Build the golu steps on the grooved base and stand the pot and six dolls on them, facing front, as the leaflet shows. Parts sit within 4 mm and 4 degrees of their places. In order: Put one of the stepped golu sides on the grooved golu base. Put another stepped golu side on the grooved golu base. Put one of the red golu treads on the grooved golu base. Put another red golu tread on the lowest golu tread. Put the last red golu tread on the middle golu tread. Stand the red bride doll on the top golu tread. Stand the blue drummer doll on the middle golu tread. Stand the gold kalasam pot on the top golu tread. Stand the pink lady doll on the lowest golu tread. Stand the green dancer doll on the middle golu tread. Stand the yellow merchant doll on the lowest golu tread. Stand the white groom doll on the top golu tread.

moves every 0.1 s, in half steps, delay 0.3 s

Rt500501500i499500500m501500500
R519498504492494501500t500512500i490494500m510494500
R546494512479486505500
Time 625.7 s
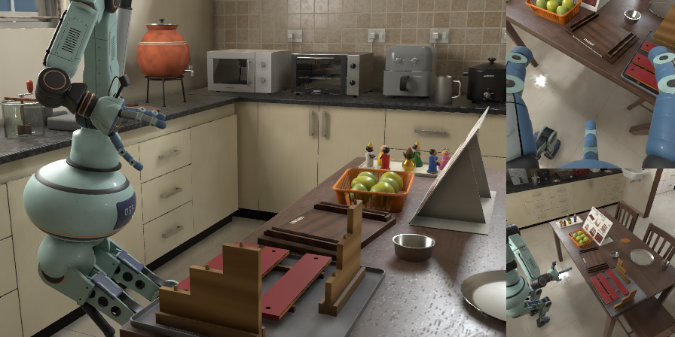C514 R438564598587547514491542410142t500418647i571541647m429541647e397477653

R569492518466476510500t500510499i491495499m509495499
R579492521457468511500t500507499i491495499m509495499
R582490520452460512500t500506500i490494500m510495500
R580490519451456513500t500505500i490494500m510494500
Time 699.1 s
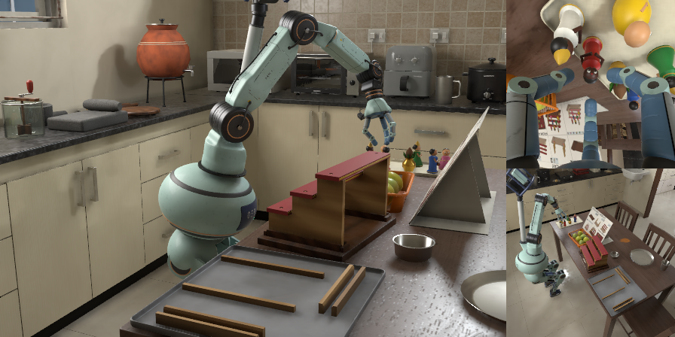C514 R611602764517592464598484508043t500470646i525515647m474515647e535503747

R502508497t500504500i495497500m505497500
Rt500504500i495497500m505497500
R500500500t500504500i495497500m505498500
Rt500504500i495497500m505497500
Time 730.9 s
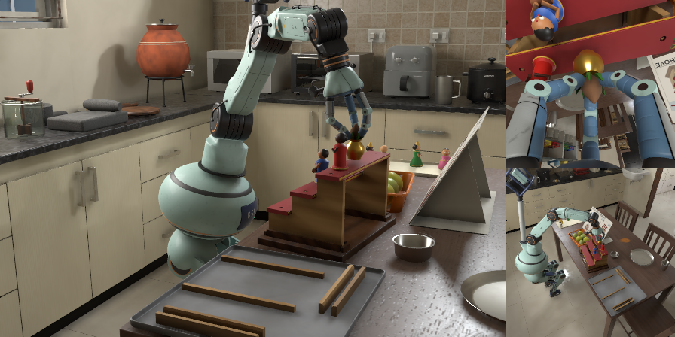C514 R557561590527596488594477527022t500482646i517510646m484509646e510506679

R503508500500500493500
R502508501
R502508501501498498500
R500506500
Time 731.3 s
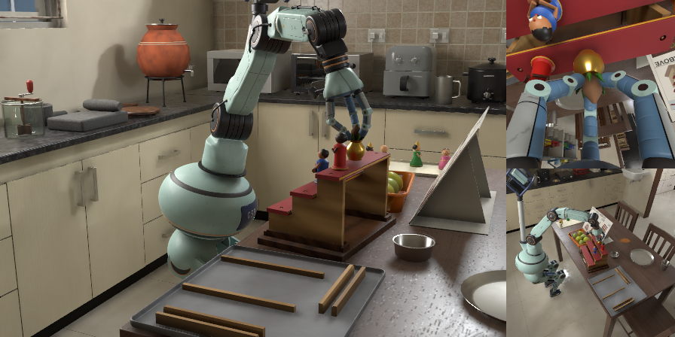C514 R557562590529595488593475527022t500483646i517511646m483509646e510506679

R498506499
hold
hold
hold
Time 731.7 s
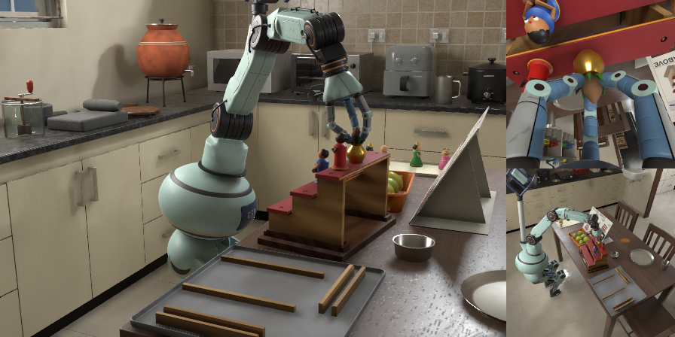C514 R558563590530595489593474528022t500483646i517511646m483509646e510506679

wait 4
Rt500508497i490493495
Rt500504498i495497498m505497498
Rt500499500i500501500m499500500
Rt500498500i502501500m498501500
Rt500496500i504502500m496502500
Rt500490500i507504500m493504500
Ri506503500m494504500
Rt500495500i503501500m497502500
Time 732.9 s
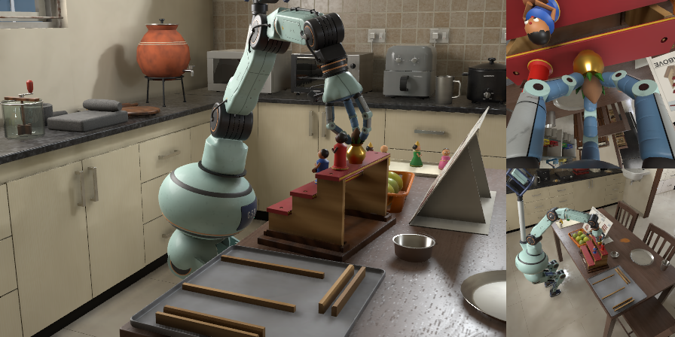C514 R558563590530595489593474528026t500481647i519512646m481510646e510506679

Rm499501500
hold
hold
R502476511t500494500i505503500m495503500
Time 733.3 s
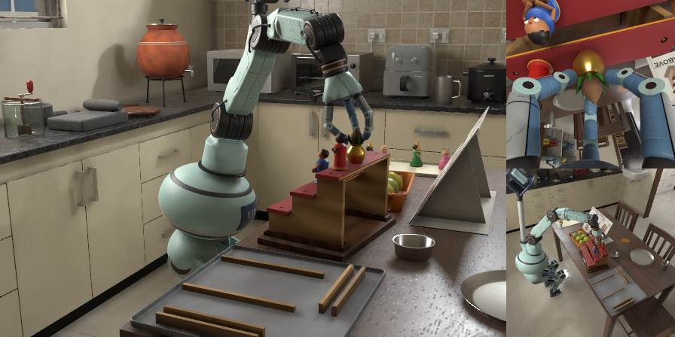C514 R558563590530595489593474528040t500472647i524514646m476514646e510506679

R507456525
R524468552500496500500
R543490576499488502500
R552506588497484500500
R554514589497482500500
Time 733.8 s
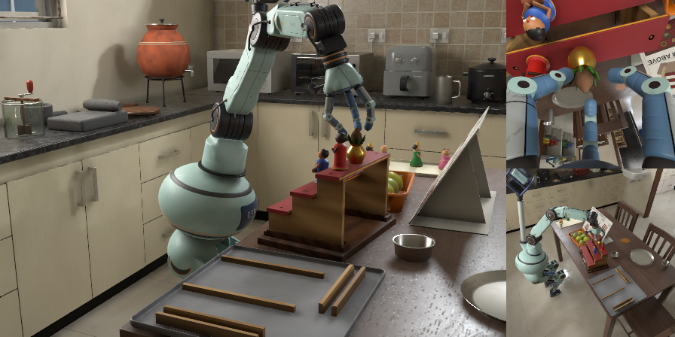C514 R560557596530595489592474529051t500466647i529517646m471516647e510503684

R554516589497480500500
R555518587497478500500
R552518585497476500500
R555518587496474502500
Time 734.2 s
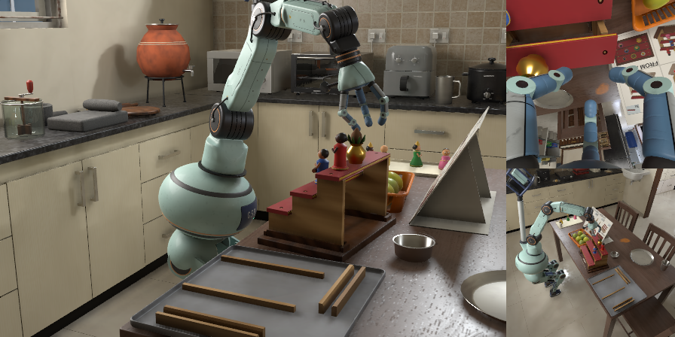C514 R572560616531595491588476542052t500466647i529517646m471517647e511496698

R555516587496472502500
R554518589497472500500
R552518585497472500500
R553516586496470499500
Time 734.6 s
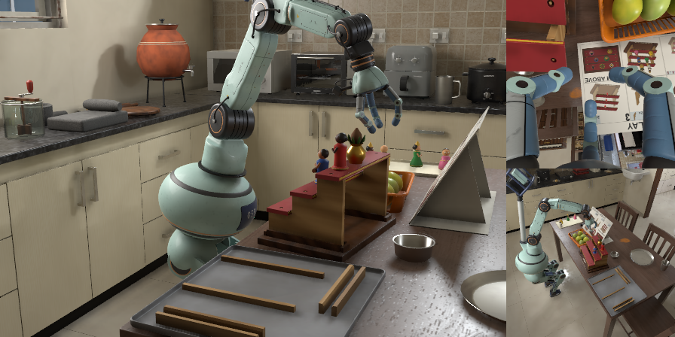C514 R584564635531595493578478559052t500466647i529517646m471517647e511493707

R555518587496470499500
R554518589496468499500
R553518586497468498500
R553518586497468498500
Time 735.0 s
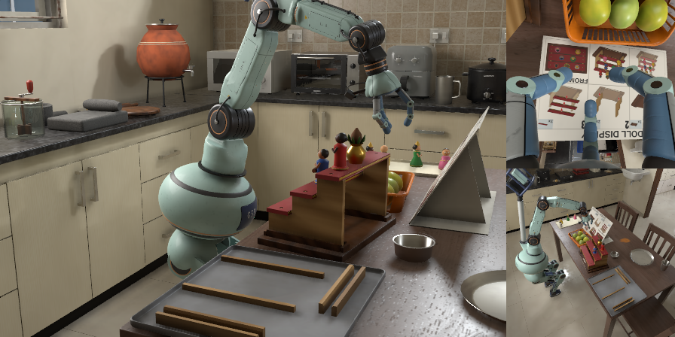C514 R596568655532595497563481575052t500466647i529517646m471517647e512491713

R552518585497468498500
R554518589495466496500
R553518586495468496500
R553518586495468496500
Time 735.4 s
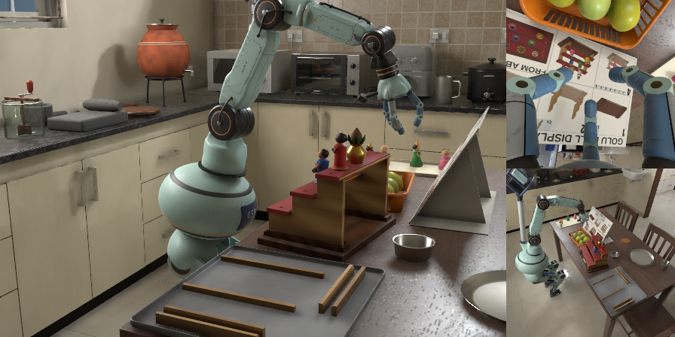C514 R608572674533594502543484589052t500466647i529517646m471517647e514492716

R555518587495468496500
R554518589494468495500
R555518587494468495500
R555520587495470496500
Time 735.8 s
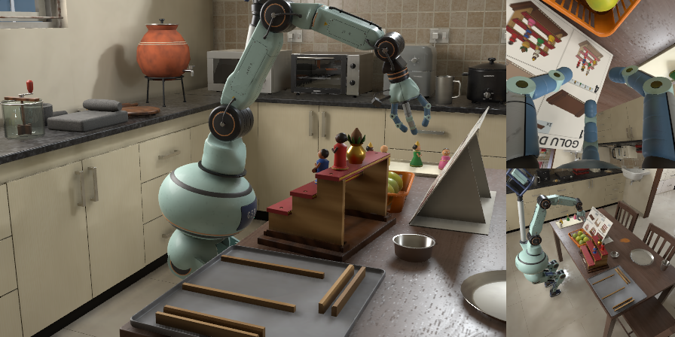C514 R619576693534594506519487597052t500466647i529517646m471517647e520494718

R555522587496470495500
R552524585495470494500
R550526584495472494500
R550530584496474495500
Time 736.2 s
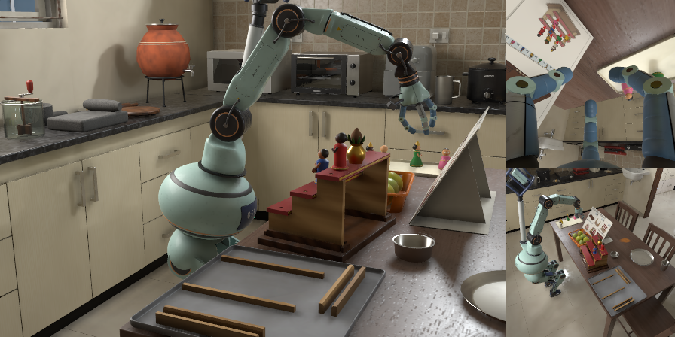C514 R632580713535593509495492600052t500466647i529517646m471517647e528498721

R552534585496476495500
R551536582496476495500
R550538584496478495500
R550538584496480495500
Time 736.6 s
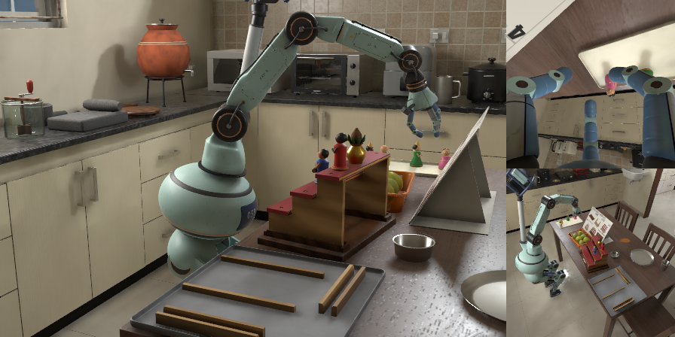C514 R643587731536593512475496597052t500466647i529517646m471517647e537504725

R551534579496482495500
R549534578496482495500
R540530567498486496500
R531522552498492496500
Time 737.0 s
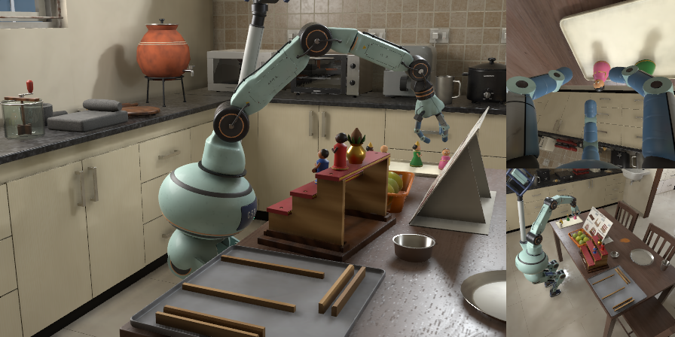C514 R654595749536592515460501592052t500466647i529517646m471517647e548514732

R517512527500496497500
hold
hold
hold
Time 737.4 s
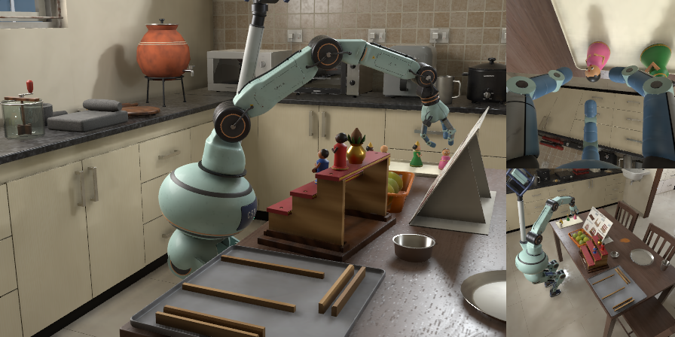C514 R661600761537592516453503588052t500466647i529517646m471517647e555522737

R505516504t500505500i496498500m504498500
R510532507
R511538508t500505500i496498500m504498500
R511534505t500505500i496497500m504498500
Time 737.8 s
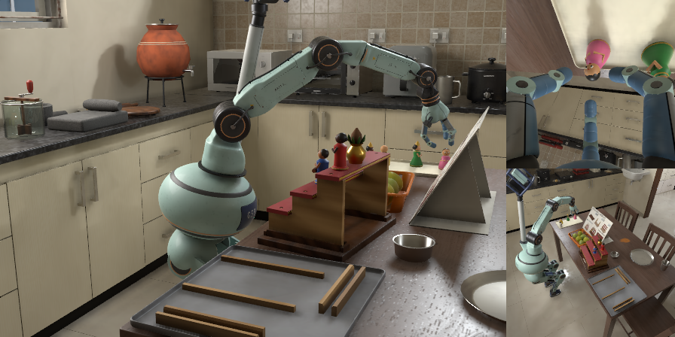C514 R662601761537591516453503588050t500467647i529517646m471516647e555523737

R509526504t500505500i496497500m504498500
R506518502t500505500i496498500m504497500
R503508502t500505500i496498500m504497500
Rt500505500i496498500m504497500
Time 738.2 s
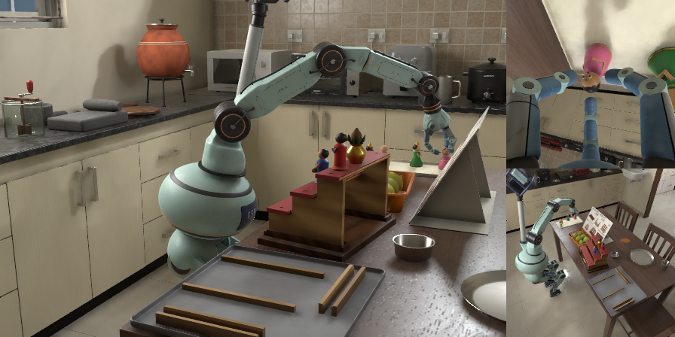C514 R664608762537592516453503588037t500474647i524514646m477514647e558528738

Rt500505500i496498500m504498500
Rt500505500i496498500m504498500
Rt500501500i496498500m505498500
Rt500499500i496497500m500500499
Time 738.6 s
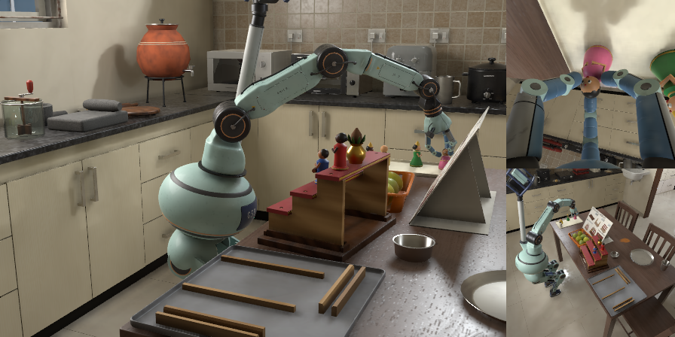C514 R664609763537591516453503588026t500480647i519511646m481511647e559529739

Rt500503499i499499499m503498499
Rt500507497i495497497m507496497
Rt500509497i493496496m509495496
Rm509495496
Rt500507497
hold
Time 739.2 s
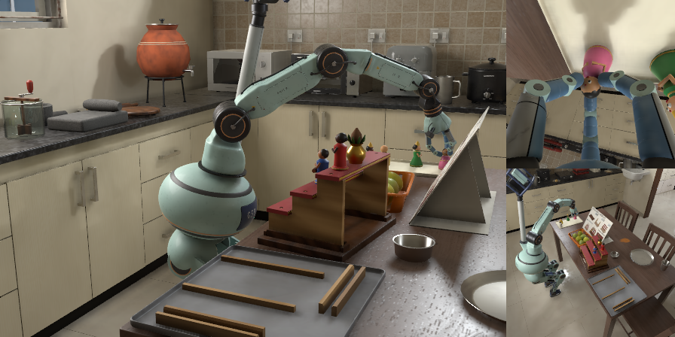C514 R664609763537591516453503588022t500482647i516509646m483510647e559529738

hold
R488478489
R473458475500502500500
R453454456501508498500
R435462440500514500500
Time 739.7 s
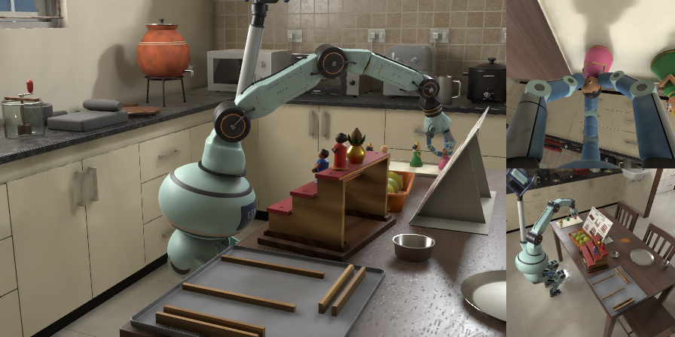C514 R664609762537592516453503588021t500483646i516510646m483510647e558527738

R427466431500518500500t500507497i491496496m510493495
R427472431499520502500t500508496i490495495m511492494
R427474431499522502500i489495495
R425474430499522502500
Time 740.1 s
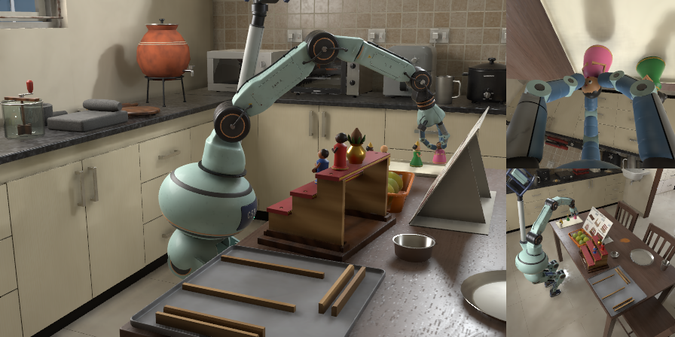C514 R653600752539591514460503592021t500483646i516509646m483510647e545511732

R425474430500524503500
R426474428500526503500
R426474428499528502500
R428476430499528502500
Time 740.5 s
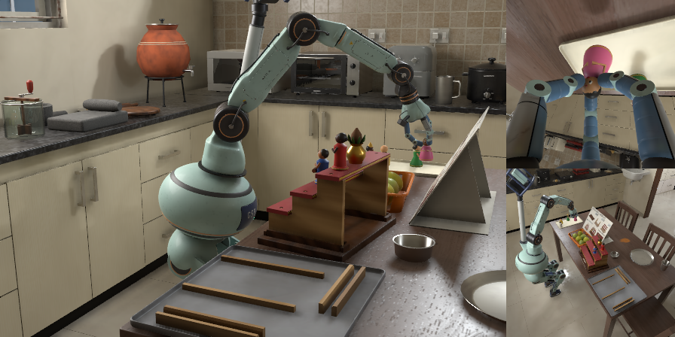C514 R636594736541591507476503597021t500483646i516510646m483510647e530499727

R429478428499530502500
R430480426499530502500
R430482423499532502500
R432486420499532502500
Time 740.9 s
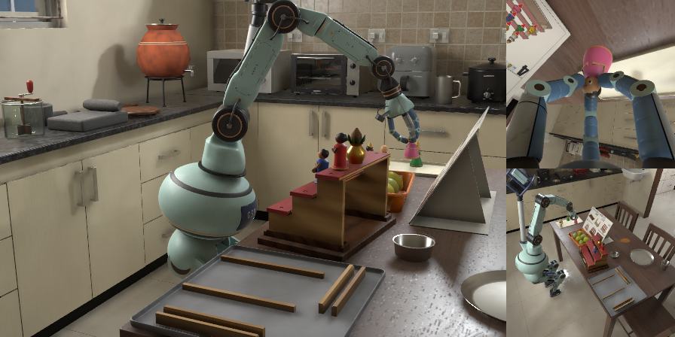C514 R620589721541591499497503600021t500483646i516510646m483510647e515491725

R435488420499532502500
R435490420499534502500
R433490419499536502500
R435490420499534502500
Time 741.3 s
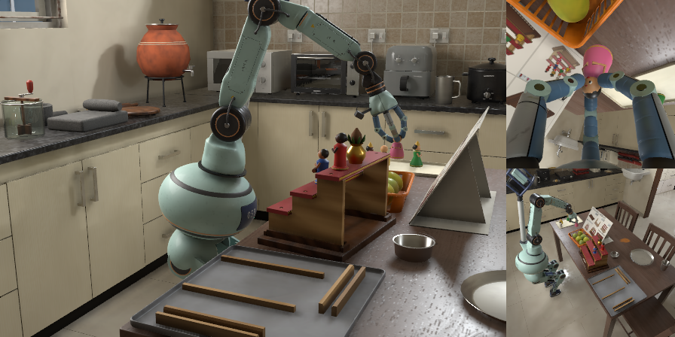C514 R604586704540591489520503598021t500483646i516510646m483510647e503486725

R434492417499534502500
R434490417499534502500
R436490418499534502500
R434490417499536502500
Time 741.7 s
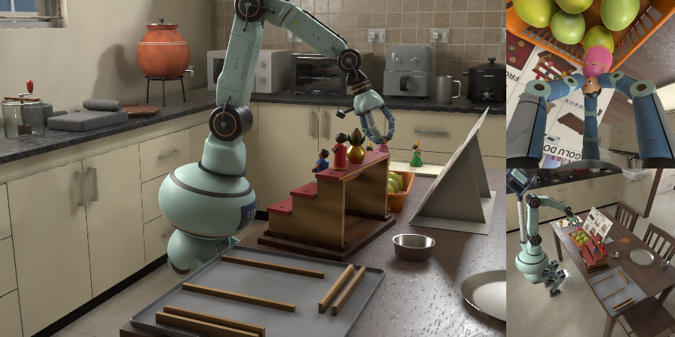C514 R589584686536591480545502589021t500483646i516510646m483510647e495485727

R433492416499536502500
R433490416499534502500
R433490416499534502500
R436490415497534500500
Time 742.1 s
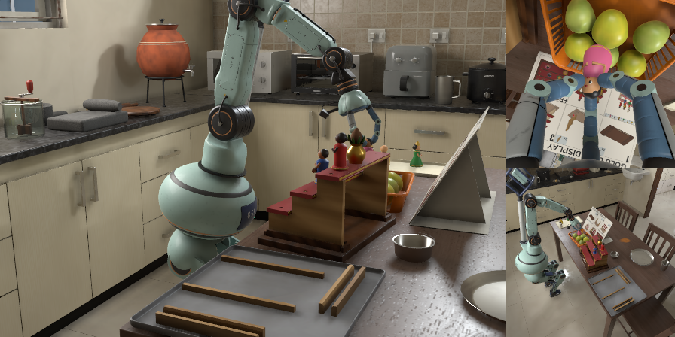C514 R575582668529591472566502575021t500483646i516510646m483510647e493484729

R436490415497532500500
R434490417499532502500
R434490417499532502500
R434492414499530502500
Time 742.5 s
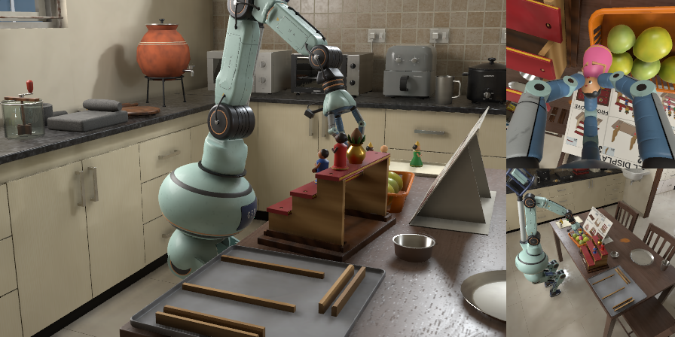C514 R560580650522591465582502557021t500483646i516510646m483510647e494484729

R436490415499528502500
R434492414499528502500
R437496414498526503500
R441500412498524503500
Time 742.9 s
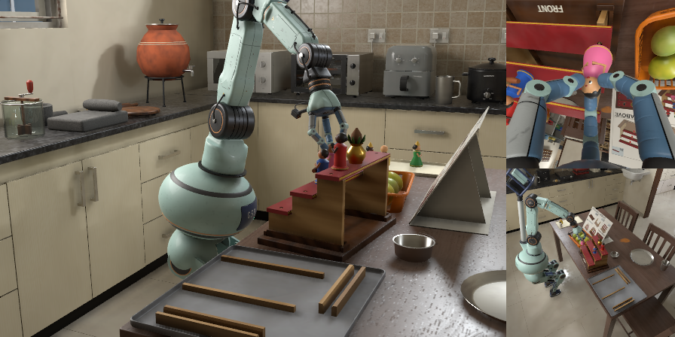C514 R545578632513591461593502537021t500483646i516510646m483510647e498485724

R444506407499522502500
R449512408499520502500
R455520410497518500500
R463524418497516500500
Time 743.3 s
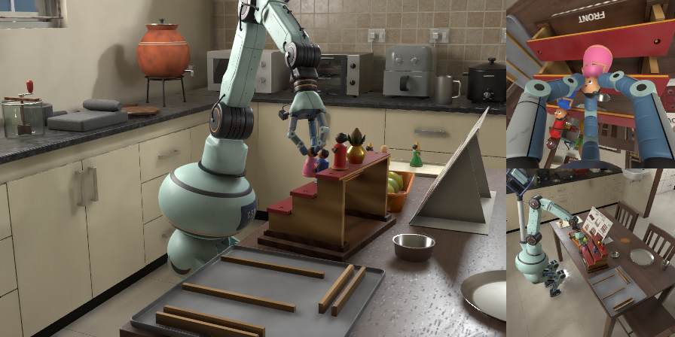C514 R531578614505591460598503519021t500483646i516510646m483510647e502488713

R475530439499512502500
R484532461
R493522482498502499500
R498506496498502499500
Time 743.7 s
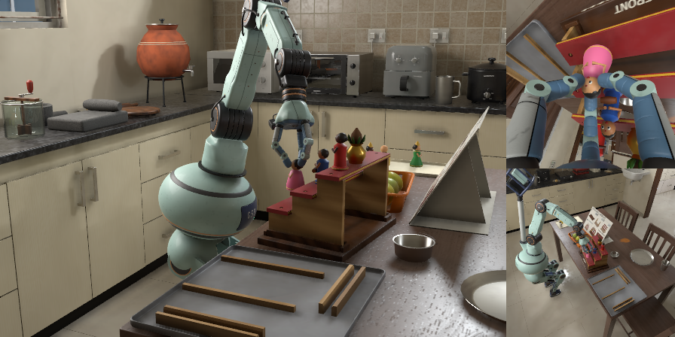C514 R522582595499591459600503506021t500483646i516510646m483510647e504493698

hold
hold
hold
R500500503500496497500
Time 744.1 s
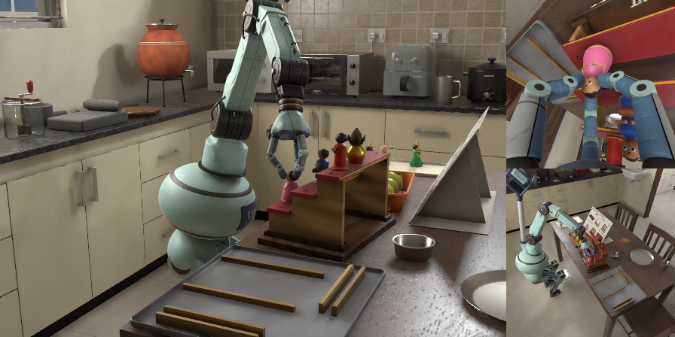C514 R520586592499591459600503504021t500483646i516510646m483510647e504494696

R502502504501494496500
R500506503
R499508502501498498500
R500506500
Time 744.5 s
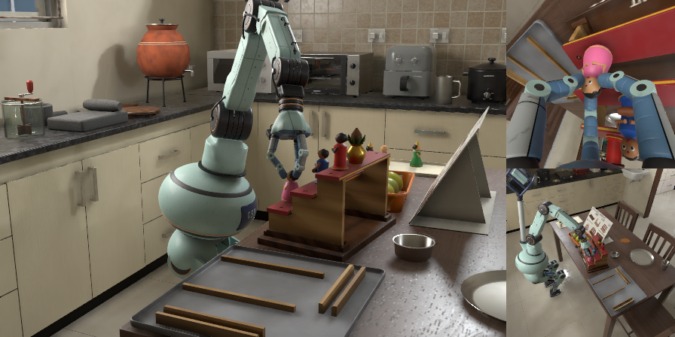C514 R520586592501591459600502506021t500483646i516510646m483510647e504494696

R500504500
R502504501
hold
R500502500
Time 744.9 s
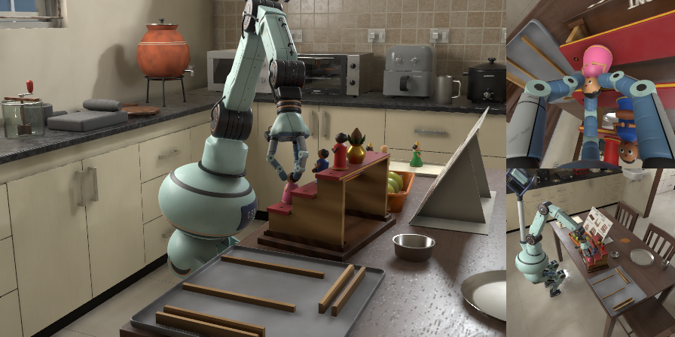C514 R520588593502591460600501507021t500483646i516510646m483510647e504494695

R500500500
hold
Rt500508497m512492493
hold
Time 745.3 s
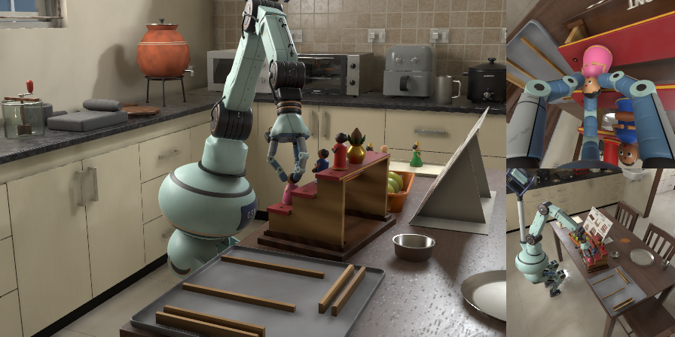C514 R521588593502591460600501507021t500483646i516509646m483510647e504494695

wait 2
Rt500504499i495498498m506496498
Rt500500499i499500500m500500501
Rt500498500i502501500m498501500
Rt500496500i504502500m497502499
Rt500491500i507504500m493504499
hold
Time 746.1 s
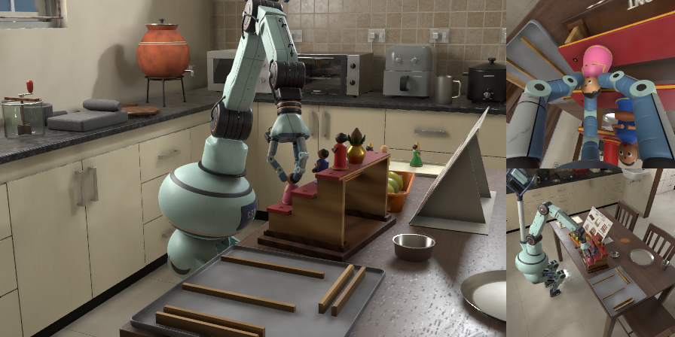C514 R521588593502591460600501507023t500482647i516510646m482510647e504494695

Rm497502500
hold
hold
hold
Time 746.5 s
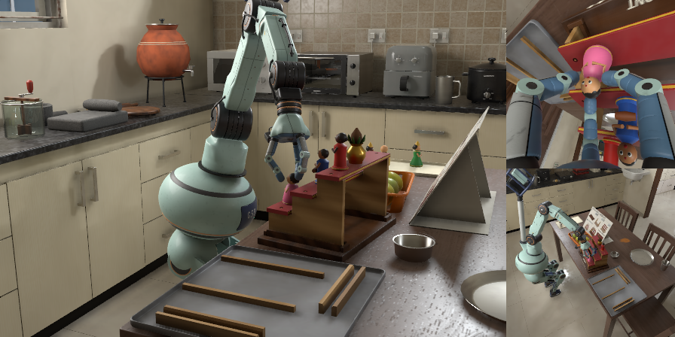C514 R521588593502591460600501507038t500473647i523513646m476514646e504494695

R498470506t500494500i506503500m495503500
R501440516500498500500
R518438536502492504500t500495500
R536458556504484508500
R550482571506480509500
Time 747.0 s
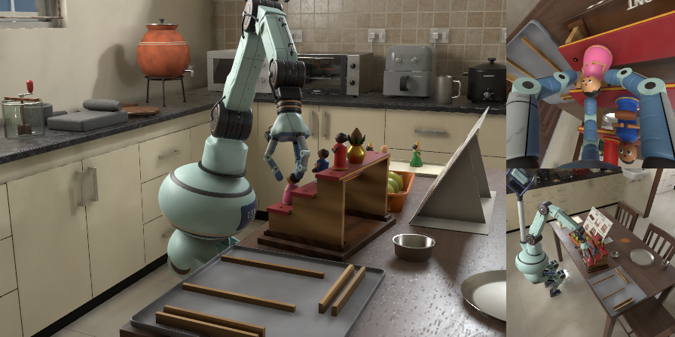C514 R520583594502591459600501507045t500469647i526515646m474515646e503493699

R557500584506476509500
R559508588507472510500
R559510585509470512500
R560510587509468512500
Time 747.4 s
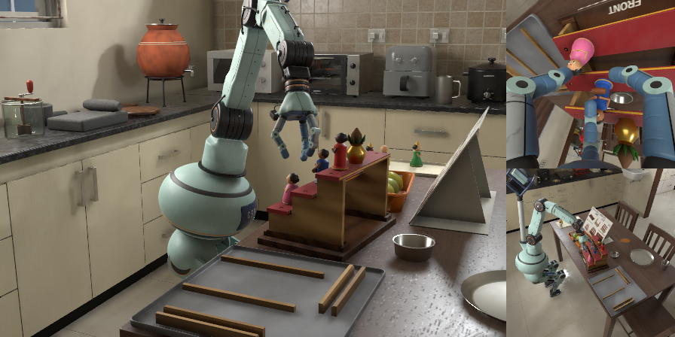C514 R529576607502593462598506520052t500466647i529517646m471517646e503489710

R561510589509466512500
R561512589510462510500
R562512588510460510500
R560512587512460511500
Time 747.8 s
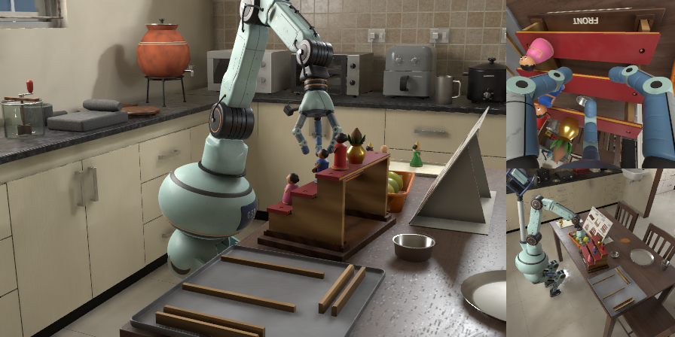C514 R542578626502595467590513542052t500466647i529517646m471517646e502487718

R561512589512458511500
R559512588511456508500
R562512588511456508500
R562512588512454507500
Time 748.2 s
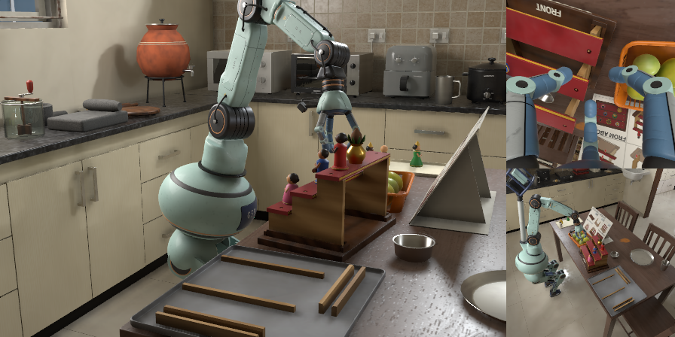C514 R555581646502597475572516568052t500466647i529517646m471517646e501486722

R564512589512452507500
R563510591512452507500
R562512588514452505500
R562512588512452504500
